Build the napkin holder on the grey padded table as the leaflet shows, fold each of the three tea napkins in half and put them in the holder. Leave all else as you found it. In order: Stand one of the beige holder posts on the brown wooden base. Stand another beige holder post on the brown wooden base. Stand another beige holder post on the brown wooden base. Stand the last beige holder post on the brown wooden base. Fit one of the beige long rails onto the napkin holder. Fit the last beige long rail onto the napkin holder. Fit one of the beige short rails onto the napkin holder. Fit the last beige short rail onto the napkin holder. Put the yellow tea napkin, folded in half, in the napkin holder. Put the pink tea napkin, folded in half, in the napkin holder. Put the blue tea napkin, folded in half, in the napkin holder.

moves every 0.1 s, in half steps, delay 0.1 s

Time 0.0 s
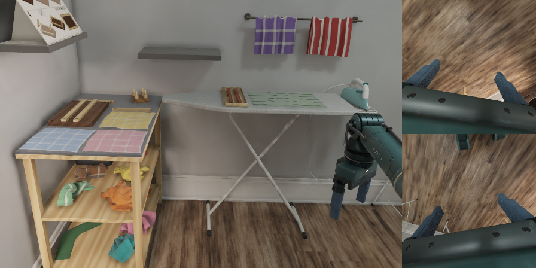C523 R686606454500600500421500438110e760563456 L596623432500600500421500439110e600580358

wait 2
L499502502502498501500
L499504506504498502500
L500508512508496502500
L500512516511496504500
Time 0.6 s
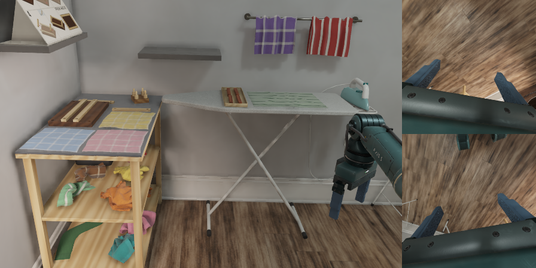C523 R686606454500600500421500438110e760563456 L596623432499600501422500438110e600581357

L500512521513494505500
L500512525516494504500
L501514530520492504500
L501512535527492506500e485518485
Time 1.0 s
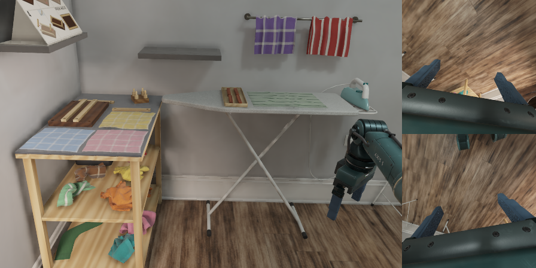C523 R686606454500600500421500438110e760563456 L596626437496599512424505435110e599582356

L501510539529492505500
L501506544534492505500
L500498546537494507500
L502488547542496507500
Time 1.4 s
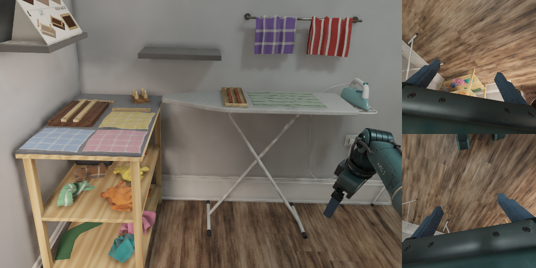C523 R686606454500600500421500438110e760563456 L596628446491593535428518433110e596585353

L501476548546498507500e484522475
L500462550552502510500e483524472
L499446547555506512500e483522468
L499430538558510516500
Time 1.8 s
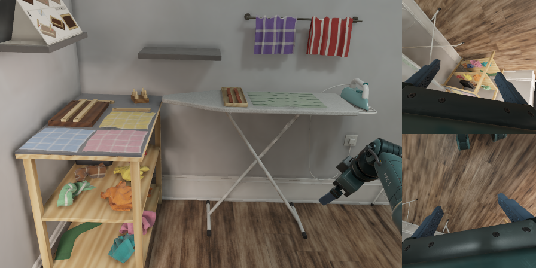C523 R686606454500600500421500438110e760563456 L596623456486578561427534440110e593589348

L501416530561516522500
L507404520560520528500
L516396509558524532500
L524394493557528538500e491520458
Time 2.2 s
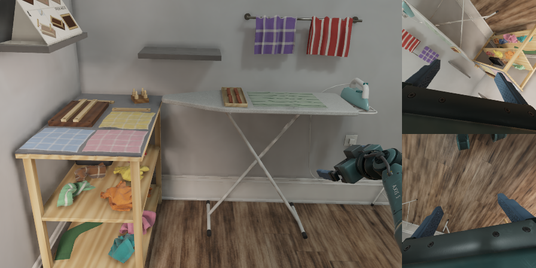C523 R686606454500600500421500438110e760563456 L598603463487536592414542471110e590593340

L532398479552530542500e494516458
L544404465550530546500e495514459
L555416455547532551500e495518459
L563434443540532556500e496520457
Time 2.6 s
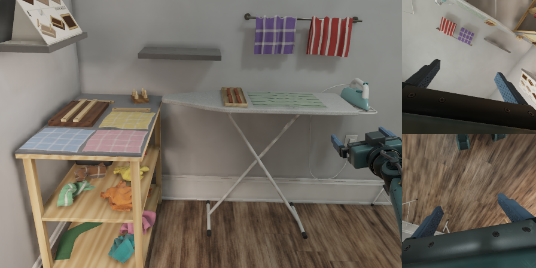C523 R686606454500600500421500438110e760563456 L606581457504496600402517505110e588597331

L570450436535532560500
L573470430531532565500
L572496428526532569500e502520460
L569518428519530570500e502522460
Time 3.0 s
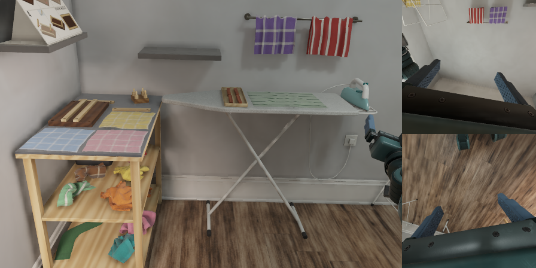C523 R686606454500600500421500438110e760563456 L621572443534479592409468527110e588600321

L562544429512526573500e504518459
L552560430507524575500e507512458
L537578433501522573500e508516456
L521592436495518575500e509518459
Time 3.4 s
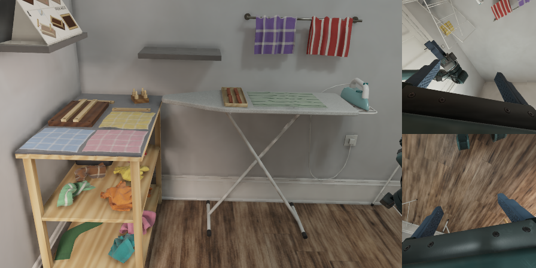C523 R686606454500600500421500438110e760563456 L633582427559497581446424536110e588604312

L502600439491514575500e511514460
L482604442485510574500e512508461
L465604444481504572500e513510464
L447600443478498570500e513514464
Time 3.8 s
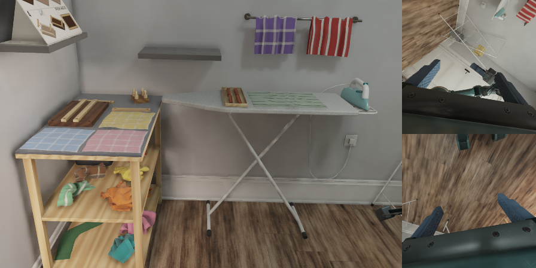C523 R686606454500600500421500438110e760563456 L632604414557536574497411545110e591607303

L431590444477494567500
L420580442474490563500
L413568438473486561500
L408554435473484558500
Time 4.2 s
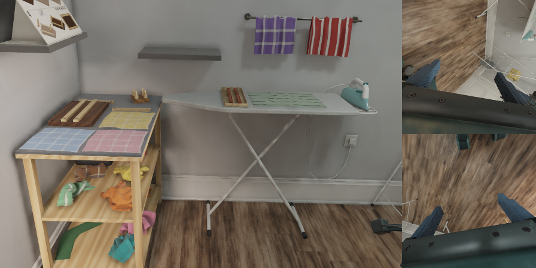C523 R686606454500600500421500438110e760563456 L616623401526569567535428560110e594610294

L406540435473480554500
L409526434475478550500
L412516431477476547500
L421506432478474540500
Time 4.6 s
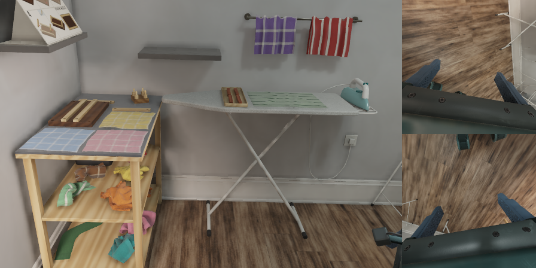C523 R686606454500600500421500438110e760563456 L596631387486583554548458577110e597612288

L426498432480474537500
L435492435482476533500
L446488436483476532500
L455486441486476526500
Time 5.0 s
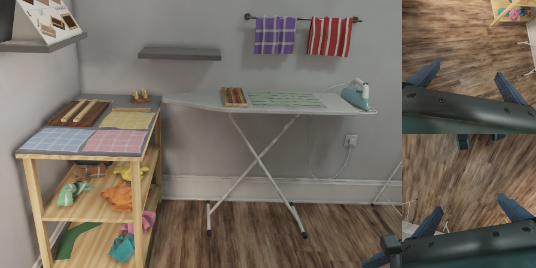C523 R686606454500600500421500438110e760563456 L580630373455581536540482590110e601613283

L463484448487478523500
L469484453489482519500
L475486459491484516500
L482488467493488512500
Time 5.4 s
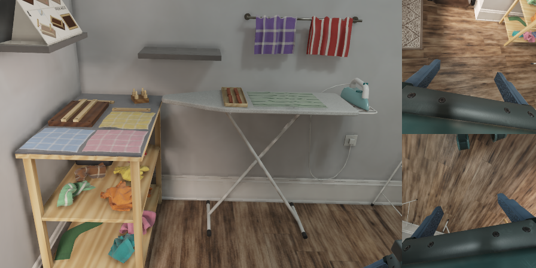C523 R686606454500600500421500438110e760563456 L572627362437575522527495596110e603614280

L487490477496490511500
L491492484498492508500
L496496491498496504500
hold
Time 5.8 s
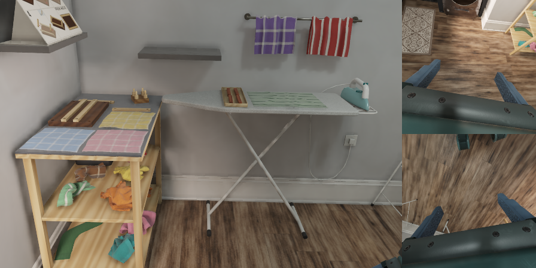C523 R686606454500600500421500438110e760563456 L570625357431571515521500598110e604614279

hold
hold
B501500499
B505501498
B509503496
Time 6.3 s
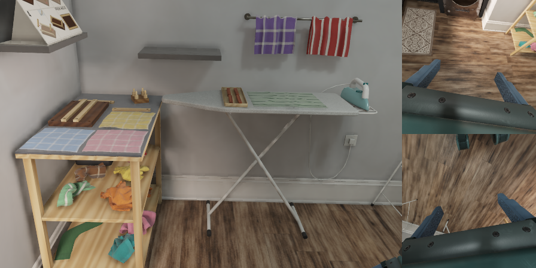C523 R686606454500600500421500438110e760563456 L570625357431571515521500598110e604614279

B514505494
B519506492
B523507490
B527508489
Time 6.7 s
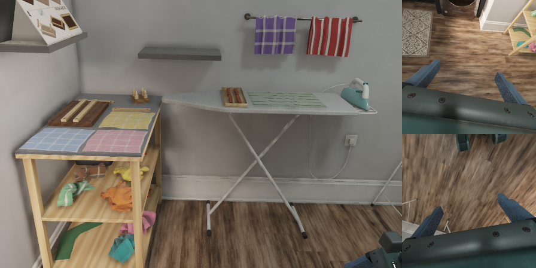C523 R682606459500600500420500440110e757563459 L564625364431571516523500597110e598614284

B531509487
B535510485
B538512483
B542513482
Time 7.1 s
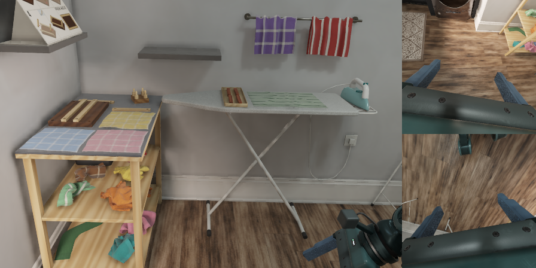C523 R674606469500600500418500443110e750563465 L553625379432571519527500596110e584614297

B546513480
B549514478
B552515477
B556517476
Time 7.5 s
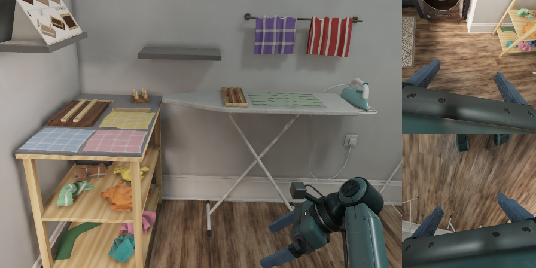C523 R665606484500600500414500449110e740563475 L537625402433571523533500594110e564614317

B559517475
B561517474
B563518473
B565519472
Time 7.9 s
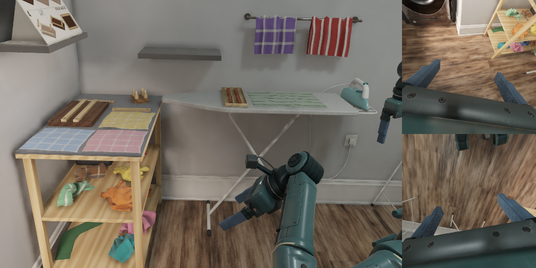C523 R653606504500600500410500455110e728563489 L520625432435571528540500592110e541614345

B568519470
B569519470
B571520470
B571521469
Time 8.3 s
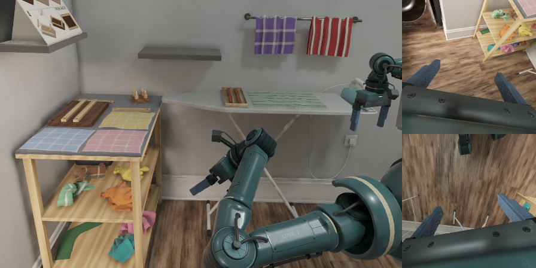C523 R642606527500600500407500464110e716563506 L503625468438571534548500588110e517614378

B571521469
B572520469
B572520469
B572520469
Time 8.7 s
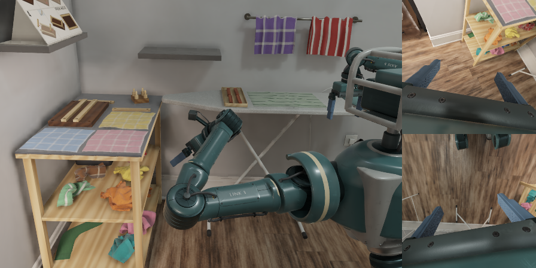C523 R633606553500600500404500473110e704563525 L489625507442571540556500583110e494614417

B573521468
B572520469
B571520470
B569520470
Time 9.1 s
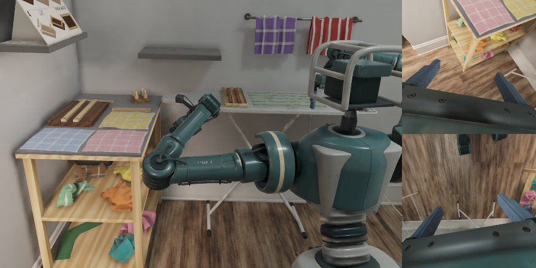C523 R626606580500600500402500482110e694563545 L478625548446571545564500577110e475614458

B567519471
B566519471
B563518473
B561518473
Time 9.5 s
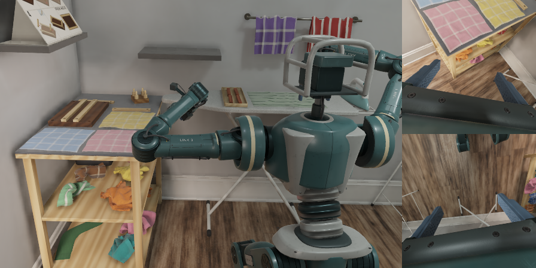C523 R622606606500600500400500491110e687563565 L472625586450571550570500571110e460614497

B559517474
B556516476
B554516477
B550515479
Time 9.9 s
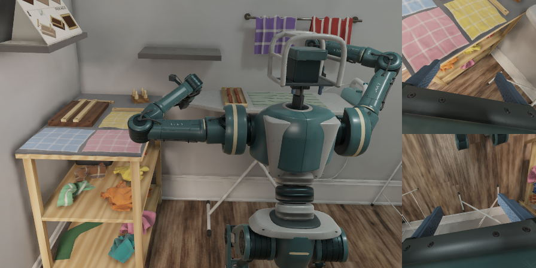C523 R621606628500600500400500498110e682563583 L469625620454571553576500565110e451614533

B547514480
B543512481
B539511483
B536511484
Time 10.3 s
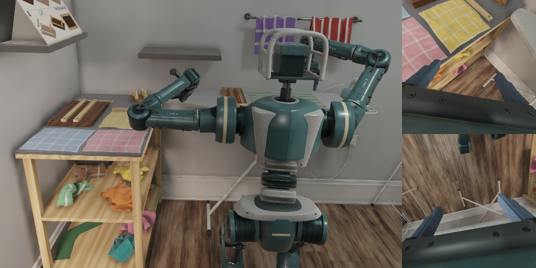C523 R620606646500600500400500504110e679563597 L469625647457571556579500561110e445614562

B532510486
B528508488
B523507490
B519506491
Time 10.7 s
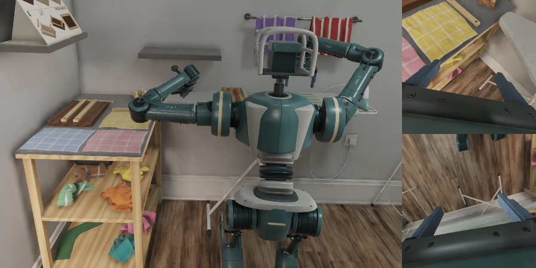C523 R621606656500600500400500508110e677563607 L470625663459571558582500558110e442614583

B515505493
B511503496
B506502498
hold
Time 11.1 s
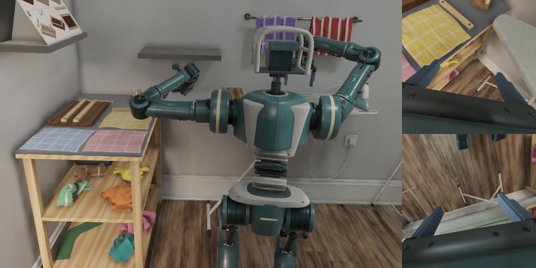C523 R621606663500600500401500510110e677563612 L471625673460571559583500556110e441614593

hold
hold
hold
hold
B501502500
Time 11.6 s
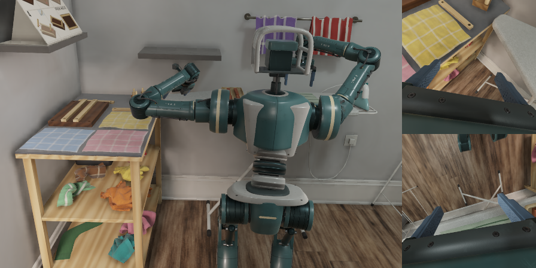C523 R621606663500600500401500510110e676563613 L470625673460571559583500556110e441614593

B504505500
B508510500
B513516500
B516521500
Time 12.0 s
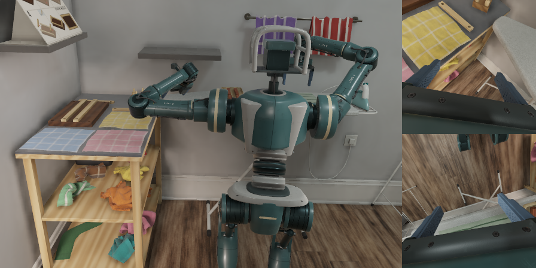C523 R619606665500600500401500510110e675563614 L468625676460571559583500556110e439614595

B519524500
B522527500
B525530500
B526533500
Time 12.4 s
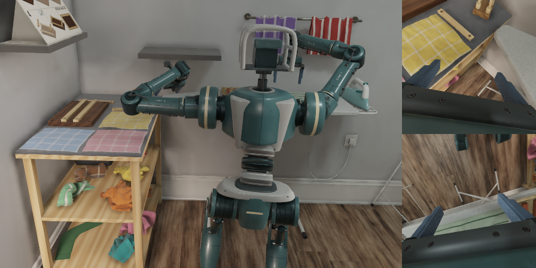C523 R609606675500600500401500510110e665563624 L458625686460571559583500556110e430614604

B528536500
B529537501
B529537501
B529537500
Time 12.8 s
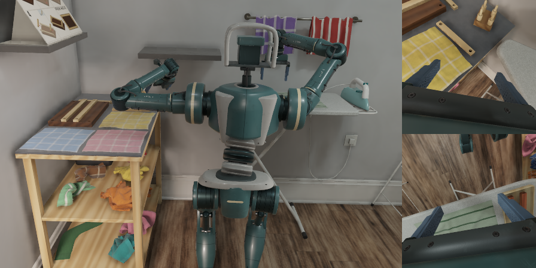C523 R594606689500600500401500510110e651563637 L443625699460571559583500556110e416614618

B528536500
B528535500
B526532500
B524530500
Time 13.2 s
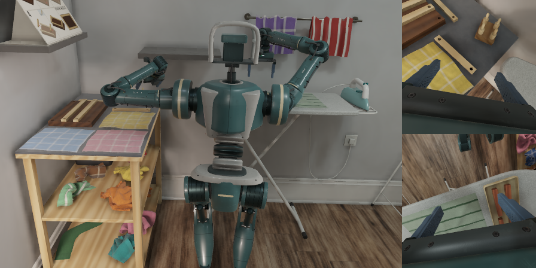C523 R582606701500600500401500510110e637563651 L431625712460571559583500556110e401614631

B521526500
B518523500
B515518500
B511514500
